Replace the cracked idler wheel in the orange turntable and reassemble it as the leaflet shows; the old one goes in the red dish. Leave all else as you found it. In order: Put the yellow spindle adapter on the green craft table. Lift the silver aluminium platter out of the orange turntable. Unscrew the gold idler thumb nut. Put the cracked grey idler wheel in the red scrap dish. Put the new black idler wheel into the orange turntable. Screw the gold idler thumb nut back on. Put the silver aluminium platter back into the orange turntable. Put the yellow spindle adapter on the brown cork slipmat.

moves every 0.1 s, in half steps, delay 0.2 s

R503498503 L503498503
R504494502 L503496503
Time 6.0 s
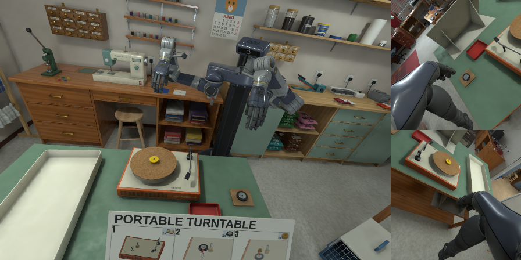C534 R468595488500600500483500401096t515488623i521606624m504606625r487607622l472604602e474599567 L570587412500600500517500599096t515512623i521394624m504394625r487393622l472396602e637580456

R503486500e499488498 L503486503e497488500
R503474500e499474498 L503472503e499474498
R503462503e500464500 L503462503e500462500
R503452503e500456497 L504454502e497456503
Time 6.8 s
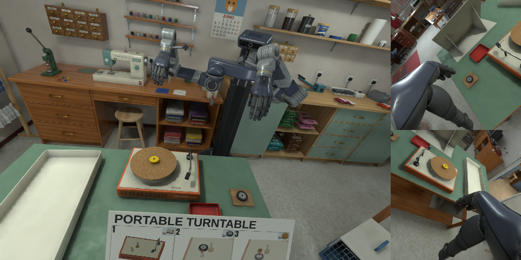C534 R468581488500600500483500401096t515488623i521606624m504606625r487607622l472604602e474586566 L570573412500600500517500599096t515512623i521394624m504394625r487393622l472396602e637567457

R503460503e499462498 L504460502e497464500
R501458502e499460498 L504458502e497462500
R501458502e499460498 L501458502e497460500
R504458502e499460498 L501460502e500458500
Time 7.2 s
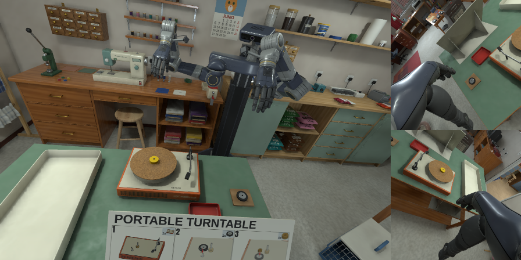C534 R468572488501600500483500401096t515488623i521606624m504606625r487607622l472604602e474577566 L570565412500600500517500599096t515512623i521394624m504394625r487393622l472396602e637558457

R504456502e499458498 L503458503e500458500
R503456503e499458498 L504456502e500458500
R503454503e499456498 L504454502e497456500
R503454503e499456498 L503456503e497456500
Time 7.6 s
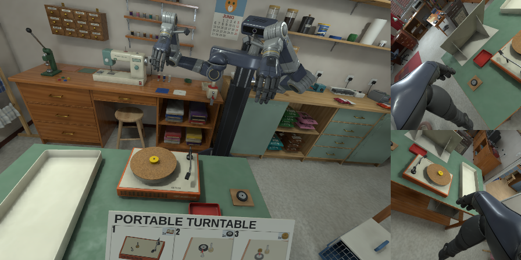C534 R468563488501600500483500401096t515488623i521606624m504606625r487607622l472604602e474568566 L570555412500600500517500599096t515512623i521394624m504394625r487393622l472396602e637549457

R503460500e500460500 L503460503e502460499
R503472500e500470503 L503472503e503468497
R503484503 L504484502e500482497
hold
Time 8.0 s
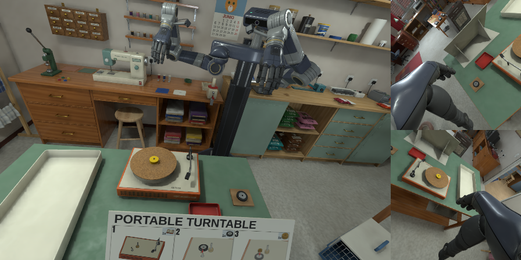C534 R468555488501600500483500401096t515488623i521606624m504606625r487607622l472604602e474560566 L570547412500600500517500599096t515512623i521394624m504394625r487393622l472396602e637540456

hold
hold
hold
hold
hold
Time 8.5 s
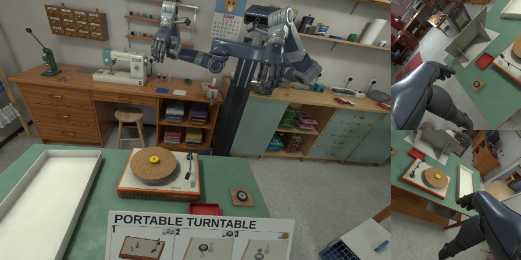C534 R468555488501600500483500401096t515488623i521606624m504606625r487607622l472604602e474559567 L570547412500600500517500599096t515512623i521394624m504394625r487393622l472396602e637539456

Le483520496
Le476530494
R503498500 Le475528495
hold
hold
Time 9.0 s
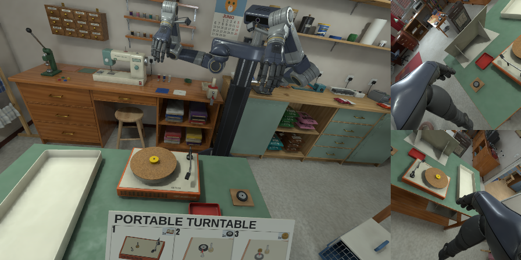C534 R468554488501600500483500401096t515488623i521606624m504606625r487607622l472604602e474559567 L570547412500600500517500599096t515512623i521394624m504394625r487393622l472396602e634544455

hold
B501499500
B505495498
B513489495
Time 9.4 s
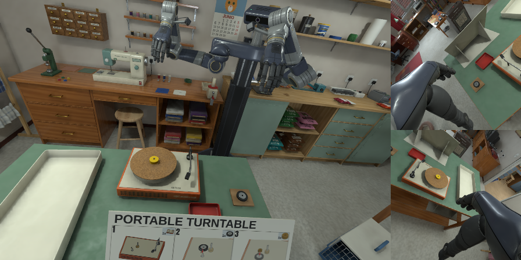C534 R468554488500600500483500401096t515488623i521606624m504606625r487607622l472604602e474559567 L570547412500600500517500599096t515512623i521394624m504394625r487393622l472396602e633545455

B521481491
B528474488
B535467485
B540462483
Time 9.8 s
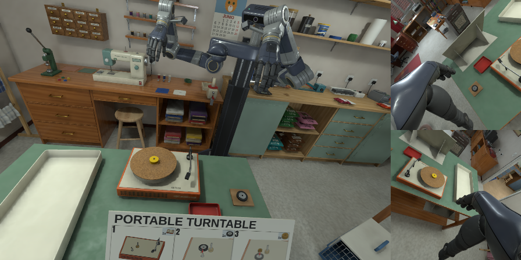C534 R459554485500600500481500402096t515488623i521606624m504606625r487607622l472604602e466559563 L559547407500600500519500598096t515512623i521394624m504394625r487393622l472396602e622545448

B544459481
B547457480
B549455480
B548454480
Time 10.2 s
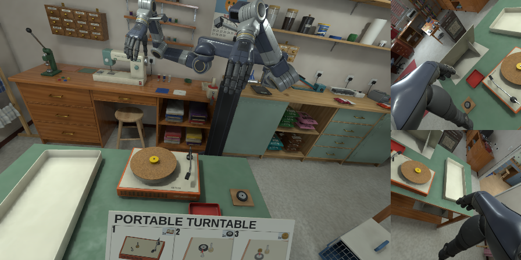C534 R433555477501600500475500403096t515488623i521606624m504606625r487607622l472604602e446559555 L529547394500600500525500597096t515512623i521394624m504394625r487393622l472396602e595545431

B547455480
B545457481
B542461482
B537466484
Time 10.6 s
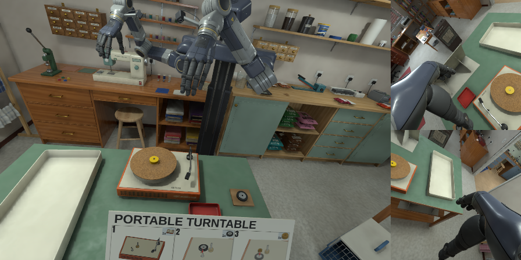C534 R406555471501600500469500405096t515488623i521606624m504606625r487607622l472604602e423559548 L496547381500600500531500595096t515512623i521394624m504394625r487393622l472396602e565545415

B531472487
B524478490
B516485493
B508493497
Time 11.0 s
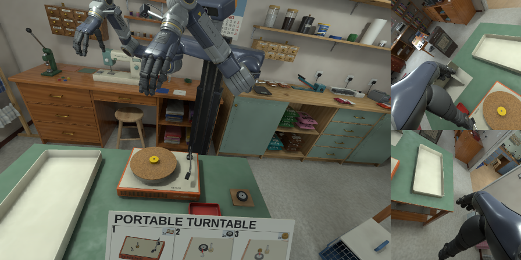C534 R387555467501600500465501406096t515488623i521606624m504606625r487607622l472604602e408559544 L474547374501600500534500594096t515512623i521394624m504394625r487393622l472396602e545545405

hold
hold
hold
hold
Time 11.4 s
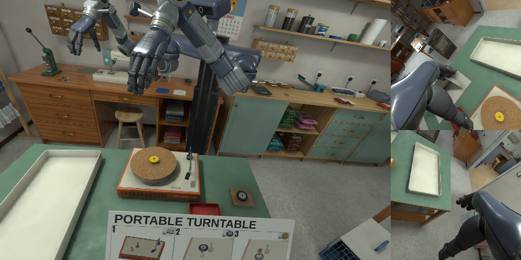C534 R386554467500600500465500406096t515488623i521606624m504606625r487607622l472604602e406559543 L472546374500600500535500594096t515512623i521394624m504394625r487393622l472396602e542545404

hold
hold
hold
hold
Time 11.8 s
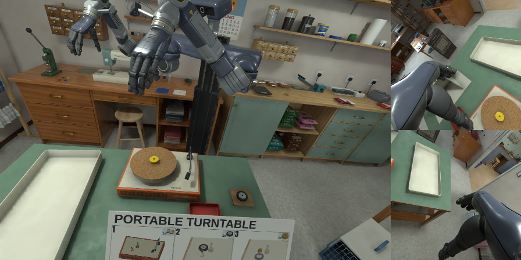C534 R385555467501600500465501406096t515488623i521606624m504606625r487607622l472604602e406559543 L470547373500600500535500594096t515512623i521394624m504394625r487393622l472396602e541545404

hold
Li499500500m500508500r500502501
R500500500 L501500502i497500500m500530494r500525500l501510505
Li495500500m501553474r501555484l504540505
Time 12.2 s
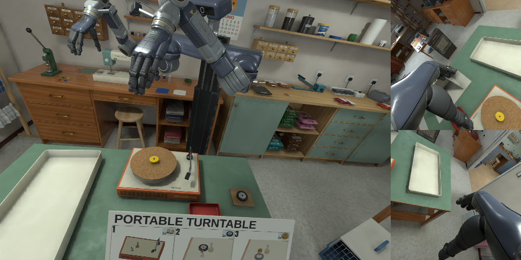C534 R385554467500600500465500406096t515488623i521606624m504606625r487607622l472604602e406559543 L471547374500600500535500594096t515512623i521394624m504395625r487393622l472396602e541545404

Li495500500m502552453r502561458l507563484
Lm502532456r502540445l506553458
Lr501514460l503526456
Ll501504471
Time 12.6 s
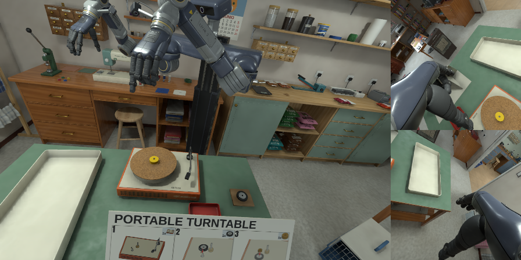C534 R385555467501600500465500406096t515488623i521606624m504606625r487607622l472604602e406559543 L471547374500600500535500594072t515512623i516395624m506454583r489459584l478458590e541545404

Lr501500496
hold
Ll500500498
hold
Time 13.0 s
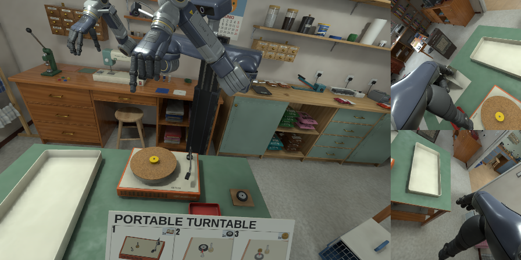C534 R385555467501600500465500406096t515488623i521606624m504606625r487607622l472604602e406559543 L471547374500600500535500594072t515512623i515395624m506456575r490460566l479461560e541545404

Rm500498500
Ri498500500m500481499r500489501l500498501
Ri496500500m500456485r500458494l502476507
Ri495500500m502444462r502436467l506446496
Ri496500500m502457456r503447447l507438468
Rm502480467r502475452l504460454
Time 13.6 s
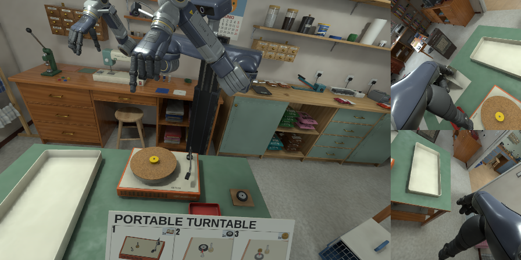C534 R385555467501600500465500406082t515488623i518606624m504563611r488565615l474579609e406559543 L471547374500600500535500594072t515512623i515395624m506456575r490460566l478461560e541545404

R504498502l502487464
Rm500498493
Rm500500495r500500498
Rl501500498
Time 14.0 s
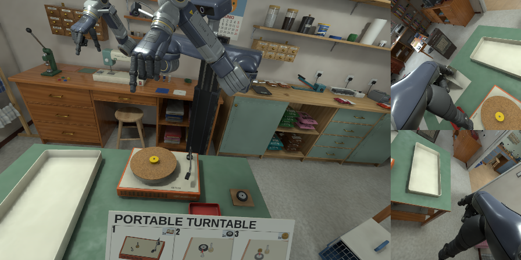C534 R385555467501600500465500406072t515488623i515605624m506543578r490540567l478539564e406559543 L471547374500600500535500594072t515512623i515395624m506456575r490460566l478461560e541545404

hold
Rr500500499l500500498
Rl500500498
hold
Rl500500498
R507500499t500505501i500489501 L503504500t500495502i500511502
R515506490500498500500t500512501i500483499 L507516496500504500500t500488501i500517498
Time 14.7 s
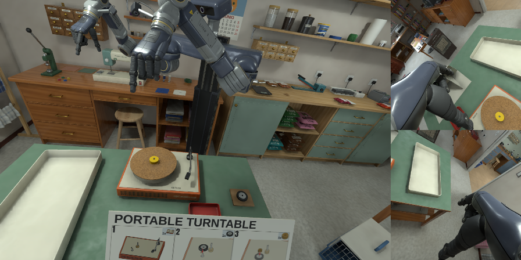C534 R385555467501600500465500406072t515488623i515605624m506543574r490540566l478539560e406559543 L471547374500600500535500594072t515512623i515395624m506456575r490460566l478461560e541545404

R527516479500494500500i500484497 L512536492500510500500t500489501i500516497
R545530461500490500500t500512499i500486487 L518564484500516500500t500489499i500512490
R560542447500488500500t500511494i500494492e487522476 L523586477500522500500t500491495
R566548439500486500500t500513486i500497492e487520476 L524598473501526502500t500491492
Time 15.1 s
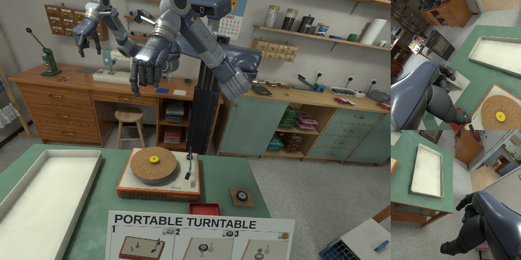C534 R390559462501600500469501405049t515500624i515585620m506543574r490540566l478539559e404561541 L473555372501600500541500591050t515500624i515414621m506456575r490460566l478461560e545552400

R571550438500484500500t501511488i500499499 L526600475501526502500
R571550438498484501500t501515498i501488495m500500499r500500499l501500499 L524600476500526500500t500496494
R569550440498484501500t499498502i500497496m500500501r500500501l501500500 L523602477500526500500t499500500e553578496
R569548440499484498500t500499496i500500497r500500501e485516455 L524602476500526500500t500499498e552574502
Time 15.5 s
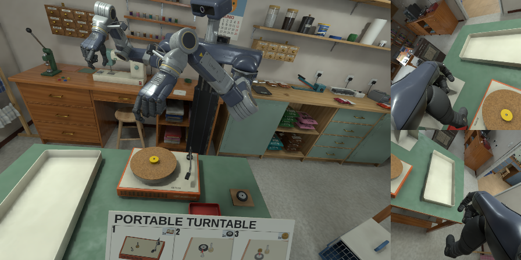C534 R405570448500600501480501402031t516516613i516579613m506543574r490540566l478539559e401566534 L477577366500600500558500581039t515491616i515417615m506456575r490460566l478461560e557570396

R571550438499484498500t500507494i501496500m500500499r500501499l500500499e485512449 L526600475498526501500e546572507
R572550437498484501500t500499494i500502499m501500500r500501500l500500501e485512444 L526600475498526501500t500499498e543568513
R572550437498484501500t500504501i501494497m500500498r500500499l500500499e487512437 L523600475501526502500e536564517
R570550437499486498500t499492502i499505499m501500500e490512434 L523598475501524502500e530556519
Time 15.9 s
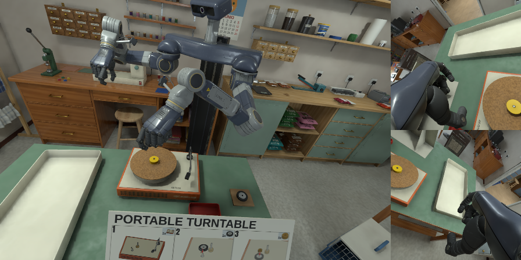C534 R420581434500600501492501400024t516520610i516574610m506543574r490541565l479539559e398569523 L482599360500600499573500568038t515490615i515417615m506456575r490460566l478461560e567586398

R568550438499486498500t500497499m500500501r500500501l501500500 L521586479500520500500
R571548438498484501500i499505501m500500501r500500501l500500501 L517562486498516501500
R571550438498484501500 L510538494500510500500
R569550440498484501500e504514425 L506516498500504500500
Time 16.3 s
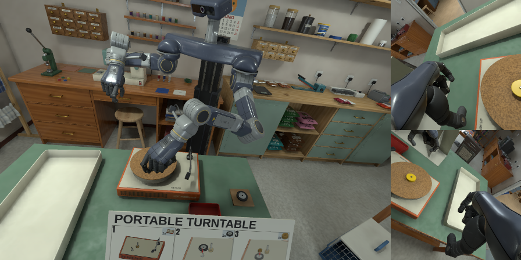C534 R434592420500600501503501400031t516515609i516579609m507543574r490540566l479539559e397572508 L486618355500600500583500556038t515490614i515417615m506456575r491460566l478461560e573596402

R569550440497484500500e509512426
R568548438499486498500
R568548438500486500500
R570550437498486501500
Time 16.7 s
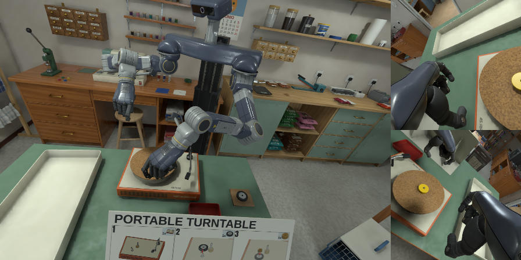C534 R449603406500600501515501401031t516515608i516579609m506543574r490540566l478539560e399575491 L486620355500600500584500554038t515490614i515417615m506456575r490460566l478461560e573597402

R570550437497484500500e529518427
R568550438497484500500
R564550439498486501500
R557550447500488500500
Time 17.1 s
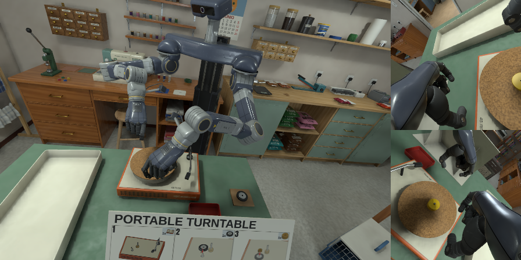C534 R464615392500600500527500404031t516515608i516579609m506543574r490540566l478539560e405578474 L486620355500600500584500554038t515490614i515417615m506456575r491460566l478461560e573597402

R547544456499490498500
R529532472497494500500
R514518488
R504506499
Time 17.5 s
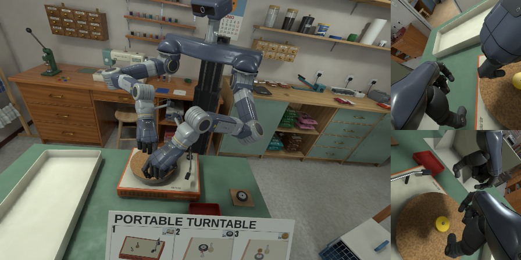C534 R475625383500600501534501406031t516515608i516579609m506543574r490540566l478539560e412583464 L487620354500600500584500554038t515490614i515417615m506456575r491460566l478461560e573597402

hold
R500500503500498500500
hold
hold
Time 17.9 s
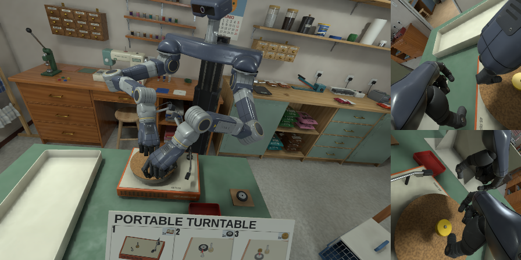C534 R475626382500600500534500406031t516515608i516579609m506543574r490540566l478539560e413584464 L486620355500600500584500554038t515490614i515417615m506456575r490460566l478461560e573597402

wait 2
R501496502 L503498503
Re499494498
L501498504
R500498503
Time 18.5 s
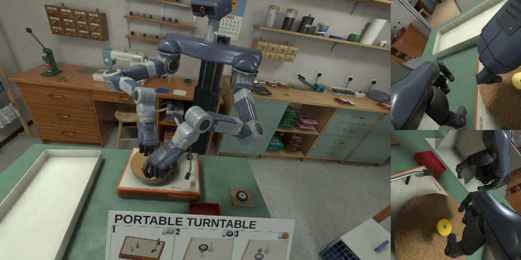C534 R475625382500600500535500406031t516515608i516579609m506543574r490540566l478539560e413583464 L487620355500600500584500554038t515490614i515417615m506456575r490460566l478461560e573597402

hold
L501498502
R501504504
R501514507
R502526509
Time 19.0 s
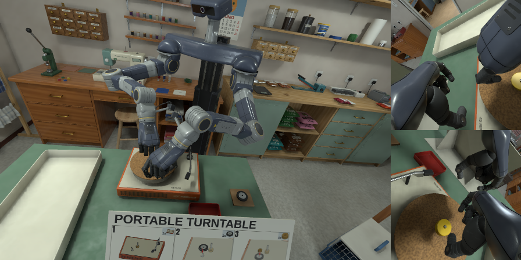C534 R475625382500600500535500406031t516515608i516579609m506543574r490540566l478539560e413583464 L487620355500600500584500554038t515490614i515417615m506456575r491460566l478461560e573597402

R501536510
R501536510
R500532506t500501498i500499498
R503524503t501509498i501491499e501508502
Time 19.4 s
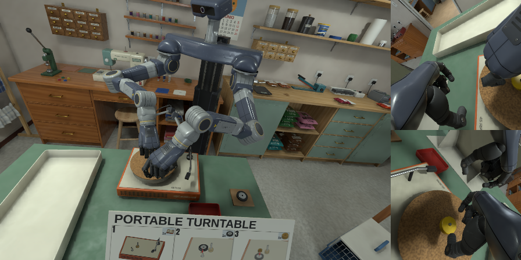C534 R475632384500600500535500406031t516515608i516579609m506543574r490540566l478539560e413588466 L487620355500600500584500554038t515490614i515417615m506456575r490460566l478461560e573597402

R501514502t500506500i500499500
R501506502t500504499i500496499m500500499r500500499l501500499
Rt501501499i501495499m499500500r500500499l501500500
Rt501502499i501494499m500500501r500500499
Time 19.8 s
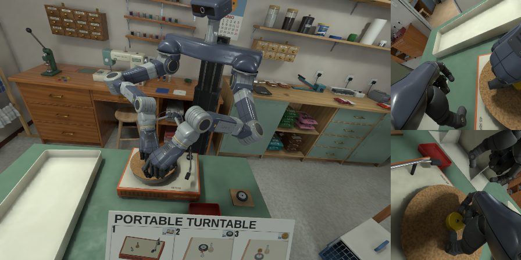C534 R475636384500600500535500406023t516521607i516575608m506543574r490540566l478539560e413589466 L487620355500600500584500554038t515490614i515417615m506456575r490460566l478461560e573597402

Ri501495500m500500501r500500501
Rt500502500i500500501
R501494502t499500499i500498499m500500499r500500499
R501490502t500502499i501495498m500500497r500500497l500500498
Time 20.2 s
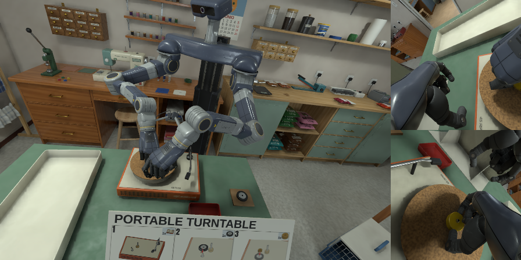C534 R475637384500600500535500406020t517522607i517570608m506543575r490540566l479539560e413589466 L487620355500600500584500554038t515490614i515417615m506456575r490460566l478461560e573597402

R501480502t500505498i501492496
R500472503i501493498m500500497r500500497l501500497
R493464504t500507499i501491498m500500497r500500497l501501497
R481462503m500500497
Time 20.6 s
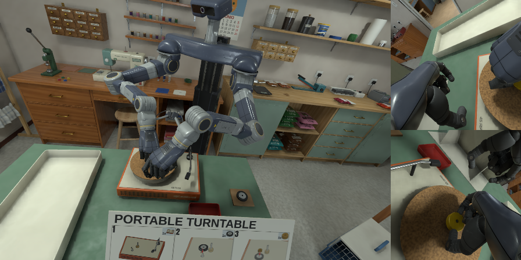C534 R475634384500600500535500406019t517523606i517569607m506543572r490540564l479539558e412587466 L487620355500600500584500554038t515490614i515417615m506456575r490460566l478461560e573597402

R457470503t501507498m500500497r500500497l500500498
R430480502m500500497r500500497l500500498e477488531
R411496501e476496539
R402510500i502491496m500500497r500501497l500501498e478506545
